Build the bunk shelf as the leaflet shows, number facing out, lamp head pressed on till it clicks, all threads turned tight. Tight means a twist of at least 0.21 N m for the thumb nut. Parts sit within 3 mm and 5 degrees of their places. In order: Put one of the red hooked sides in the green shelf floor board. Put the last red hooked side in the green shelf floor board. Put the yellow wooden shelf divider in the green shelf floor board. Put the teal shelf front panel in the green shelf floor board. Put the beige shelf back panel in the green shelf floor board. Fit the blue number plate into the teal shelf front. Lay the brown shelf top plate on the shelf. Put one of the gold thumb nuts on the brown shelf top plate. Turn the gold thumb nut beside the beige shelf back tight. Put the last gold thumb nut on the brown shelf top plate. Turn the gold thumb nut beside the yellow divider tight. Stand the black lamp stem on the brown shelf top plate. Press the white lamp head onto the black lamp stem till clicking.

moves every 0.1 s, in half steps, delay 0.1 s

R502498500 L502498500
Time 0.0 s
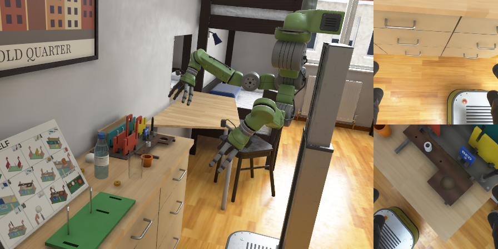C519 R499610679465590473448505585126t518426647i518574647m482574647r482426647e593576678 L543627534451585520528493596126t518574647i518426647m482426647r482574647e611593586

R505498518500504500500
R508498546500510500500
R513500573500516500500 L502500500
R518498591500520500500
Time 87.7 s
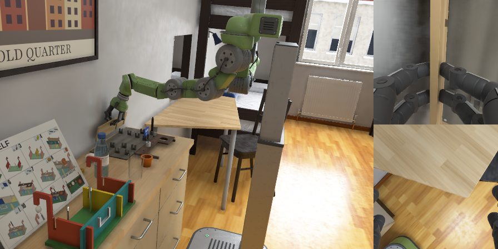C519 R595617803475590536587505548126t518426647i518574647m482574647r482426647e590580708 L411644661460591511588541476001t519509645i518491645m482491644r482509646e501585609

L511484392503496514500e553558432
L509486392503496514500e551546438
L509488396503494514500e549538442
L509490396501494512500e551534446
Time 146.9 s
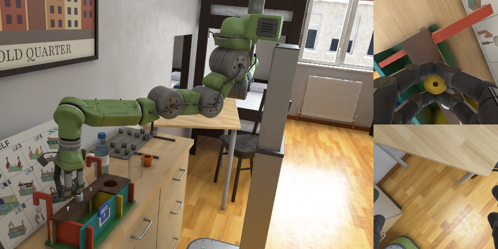C519 R588616775475590536587505548126t518426647i518574647m482574647r482426647e582576681 L423636464495600496429499571000t519505646i518493646m482495645r482507645e489571511

L502502496498498502500
hold
hold
hold
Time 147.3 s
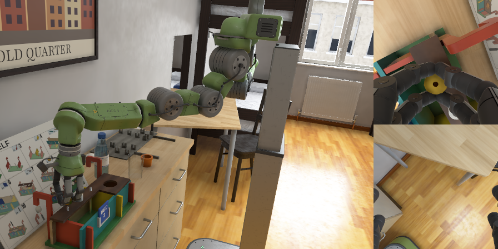C519 R587616775475590536587505548126t518426647i518574647m482574647r482426647e582576681 L423638461495600495428500569000t519505646i518493646m482495645r482507645e489571510

hold
hold
L502500502
hold
hold
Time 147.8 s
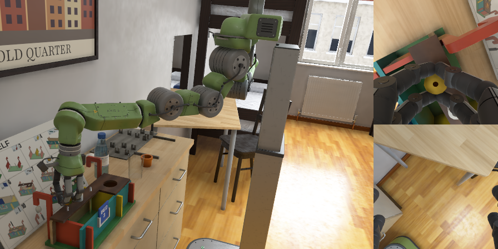C519 R587616775475590536587505548126t518426647i518574647m482574647r482426647e582576681 L423638462495600495428500569000t519505646i518493646m482495645r482507645e489571510

hold
L502500500
L502504500
L500508500500500498500
L500508500
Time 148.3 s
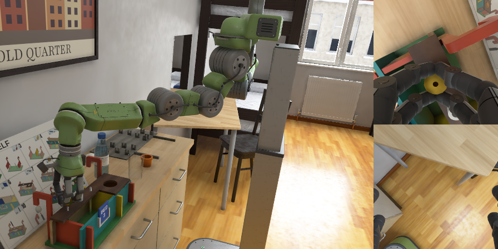C519 R588616775475590536587505548126t518426647i518574647m482574647r482426647e582576681 L423640462495600495428500569000t519505646i518493646m482495645r482507645e488572510

L500508500
L502510500
L502508500
L502506500
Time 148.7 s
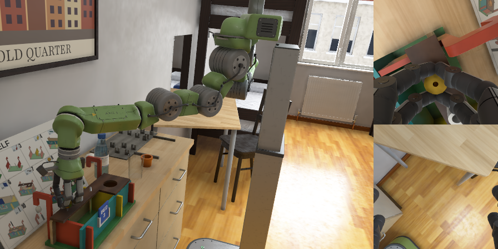C519 R588616775475590536587505548126t518426647i518574647m482574647r482426647e582576681 L423642462496600495428500569000t519505646i518493646m482495645r482507645e488572510

L502508500
L502510500
L502506500
Lt500492496
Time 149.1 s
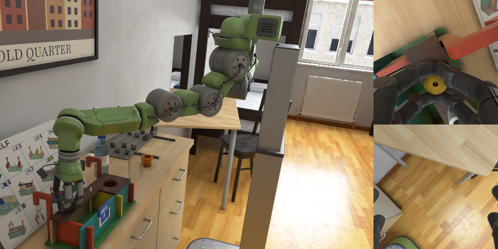C519 R588616775475590536587505548126t518426647i518574647m482574647r482426647e582576681 L423643462496600495428500569000t519504646i518493646m482495645r482507645e488573509

hold
Lt500493497i500510496m500509496r500491496
hold
L502502500t500495497i500509496m500508497r500493497
Lt500501499i500502498m500501499r500499499
Lt500507500i500495500m500494501r500505501
Lt499509501i500493501m500491501r500507501
Li500492501m500491501
Lt500504501m500492501
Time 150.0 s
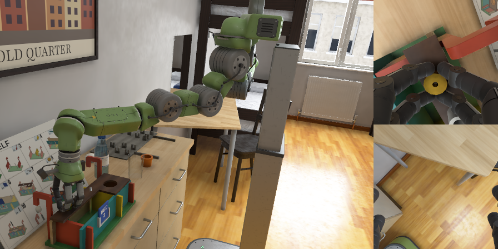C519 R588616775475590536588505548126t518426647i518574647m482574647r482426647e582576681 L423644462496600495428500569008t519512646i518488646m482489646r482512646e488573510

Li500498500m500497500
Lt500501500m500500501
L502498500502496500500i500501500m500501500
L502498500502488500500m500501500
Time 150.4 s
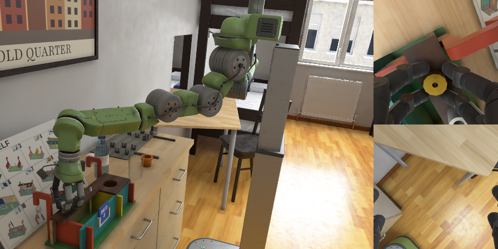C519 R588616775475590536588505548126t518426647i518574647m482574647r482426647e582576681 L423644462496600495428500569014t519515647i518485646m482484647r482514646e488573509

L500498500504480498500
L500498498506472498500
L502498498506466496500
L502498500504466496500
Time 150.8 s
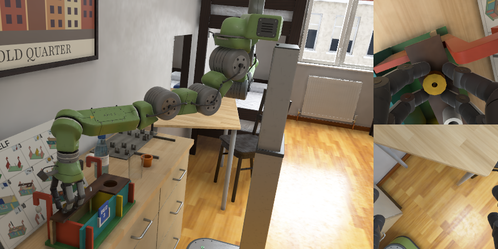C519 R587616775475590536587505548126t518426647i518574647m482574647r482426647e582576681 L423644462497600498417499556013t518515647i518486646m482485647r482514646e486569507

L500496500504472498500
L502498500504478498500
L502498500502486500500
hold
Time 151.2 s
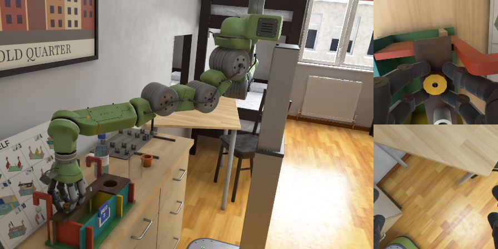C519 R588616775475590536587505548126t518426647i518574647m482574647r482426647e582576681 L423644462500600501408499539013t518515647i518486646m482485647r482514646e484566506

L502498500
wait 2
Lt500495500i500504500m500505500r500495500
hold
Lt500494500i500504500m500505500
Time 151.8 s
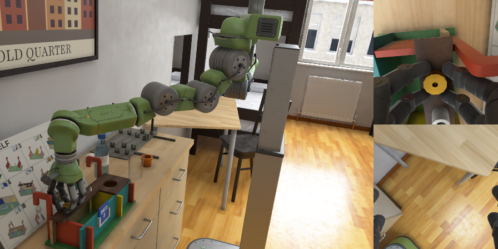C519 R588616775475590536587505548126t518426647i518574647m482574647r482426647e582576681 L423644462499600501407499538011t518514647i518486646m482486647r482513646e484567506

Lt500495500i500505500m500506500r500495500
Lt500495500i500499500m500505500r500495500
Lt500499500i500499500m500503500r500495500
Lt500494497i500509496m500508496r500493496
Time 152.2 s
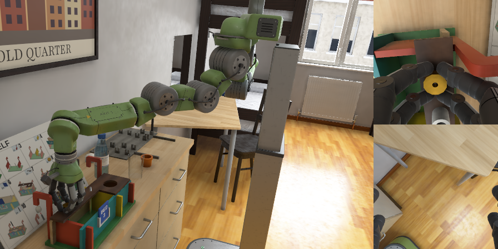C519 R588616775475590536587505548126t518426647i518574647m482574647r482426647e582576681 L423644462499600501407499538003t518507647i518489647m482491648r482508647e484567506

Lt500490494i500518492m500515492r500487493
L502498500500508500500t500488494i500518492m500517491r500487493
Re500498500 L502496500500522500500m500517491r500486492e500516500
L502494500500548500500t500488494i500516492m500518490r500484491
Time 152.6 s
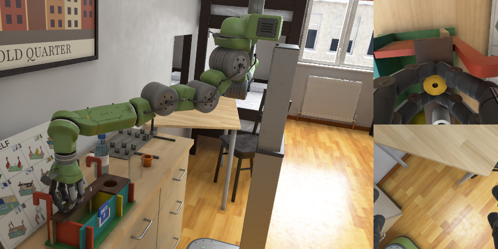C519 R587616775475590536587505548126t518426647i518574647m482574647r482426647e582576681 L423644462500600501408499540000t519506646i518494645m482493646r482505645e484567506

L502494500500580500500t500490495i500513494m500515492r500487493
L500494500500600502500i500513494m500513493r500488494
L502494500500606502500t499492496
L502494500500606502500t499491495i500515493m500515492r500486493
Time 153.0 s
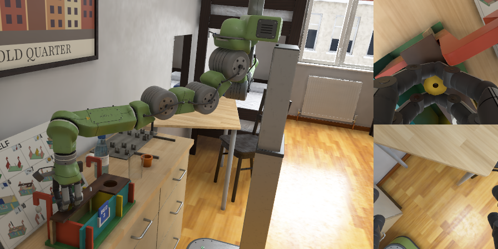C519 R587616775475590537587505548126t518426647i518574647m482574647r482426647e582576681 L423644462500600501449499586000t519502645i518495644m482497644r482503644e485571506

L502494500500606502500t499489494i500517491m500517491r500484491
L502494500500582502500t499488494i500518490m500518490r500482490
L502494500500542502500
Lt499490495i500515492m500515492r500485492
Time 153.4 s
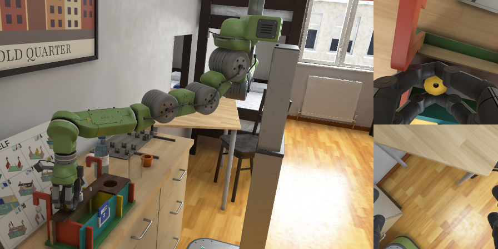C519 R587616775475590537587505548126t518426647i518574647m482574647r482426647e582576681 L423644462500600501508499600000t520502645i518496644m482497645r482503644e485573506

Lt499493496i500512494m500512494r500488494
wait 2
L502494502
L502490502
hold
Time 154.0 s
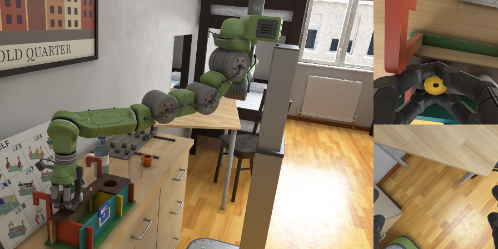C519 R587616775475590537588505548126t518426647i518574647m482574647r482426647e582576681 L423644462499600501513499599000t520502645i518496645m482497645r482503645e485573506

hold
Lt499491496i500514493m500514493r500486493
Lt499492496i500512494m500512494r500488494
Li500513494m500513493r500487494
Lt499496497i500508496m500508495r500492496
Lt499505500i500499499m500498499r500502499
Lt499511501i500491501m500489501r500510501
Lt499512502i500490502m500488502r500511502
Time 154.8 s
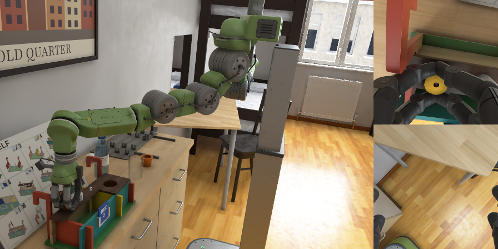C519 R587616775475590537587505548126t518426647i518574647m482574647r482426647e582576681 L423643462499600501513499599000t519507645i518493645m482494645r482506645e485573506

Lt499510502i500490502m500488502r500511502
Lt499504500i500495501m500494501
Lt499500500i500499500m500499500r500502500
L502502500500496498500t500499500r500499500
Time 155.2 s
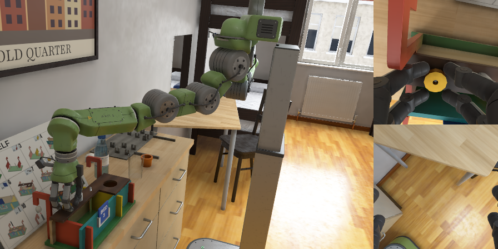C519 R588616775475590536588505548126t518426647i518574647m482574647r482426647e582576681 L423643462499600501513499599015t518516646i518485647m482484647r482516647e485573506

L502500500500466498500r500498500
L502498500500432500500
L502496500500414500500
L504498500500408500500
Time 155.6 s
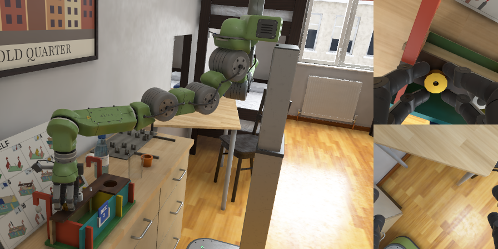C519 R587616775475590536587505548126t518426647i518574647m482574647r482426647e582576681 L423643462500600501481499598014t518515647i518485647m482485646r482515647e485571506

L502498500500406500500
L502500500500408500500
L502498500500410498500
L502498500500412498500
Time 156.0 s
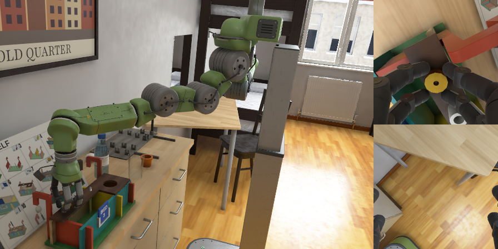C519 R588616775475590536587505548126t518426647i518574647m482574647r482426647e582576681 L423643462500600501418499557014t518515647i518485647m482485646r482515647e484566506

L502498500500442500500
L502498500500478500500
L502500500500496500500
hold
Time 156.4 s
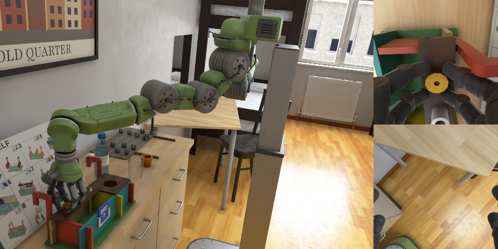C519 R588616775475590536587505548126t518426647i518574647m482574647r482426647e582576680 L423643462500600501406500534014t518515647i518485647m482485646r482515647e484565506

Lt500497500i500502500m500502500r500498500
Lt500495500i500505500m500505500r500495500
Lt500495500r500495500
Lt500495500i500505500m500505500r500495500
Lt500494500i500505500m500505500r500495500
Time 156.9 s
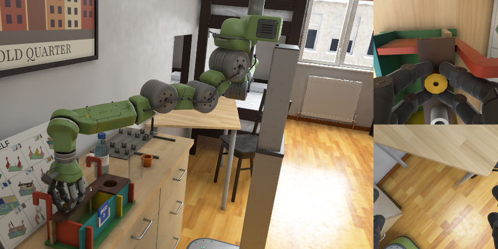C519 R588616775475590536587505548126t518426647i518574647m482574647r482426647e582576681 L423643462500600501406500534005t518511647i518489647m482489647r482510647e484565506

Lt500494500i500505500m500501500r500494500
Lt500497499i500503499m500503499r500496499
L504498500t500493495i500511494m500512494r500488494
Lt500487493i500519490m500520490r500481489
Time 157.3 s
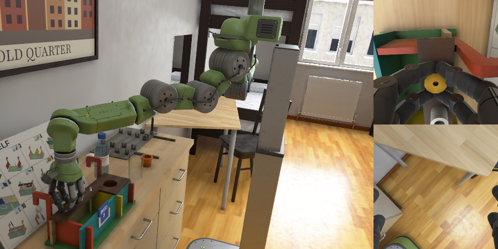C519 R588616775475590536588505548126t518426647i518574647m482574647r482426647e582576680 L423643462500600501406500534000t519507647i518492647m482490647r482508647e484565506

Lt500485492i500522488m500522488r500478487
hold
Re500498500 L502498500500514500500e502512500
L502500502500532502500t499488494r500478488
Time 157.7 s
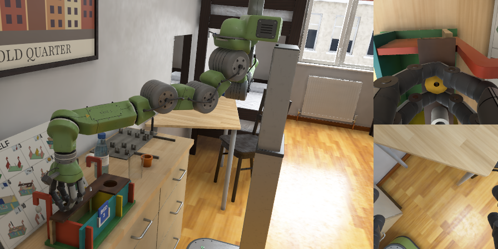C519 R587616775475590536587505548126t518426647i518574647m482574647r482426647e582576680 L423643462500600501407500538000t519502645i518496645m482495645r482506646e484566506

L502500502500564502500
L502500500500592500500t499490495i500516491m500517492r500481490
L502500500500606500500t499489494i500518490m500518491r500479489
L502500502500610502500t499488494i500519489m500520490r500478488
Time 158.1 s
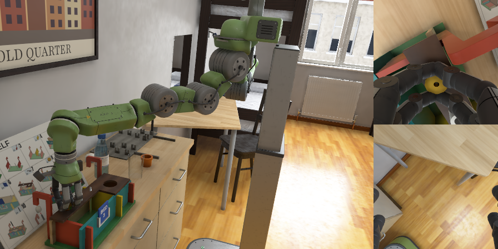C519 R588616775475590537587505548126t518426647i518574647m482574647r482426647e582576680 L423643462500600501437499577000t519502645i518496645m482495645r482506646e484568506

L504500502500612502500
L504500500500606500500i500520489
L502498500500570500500
hold
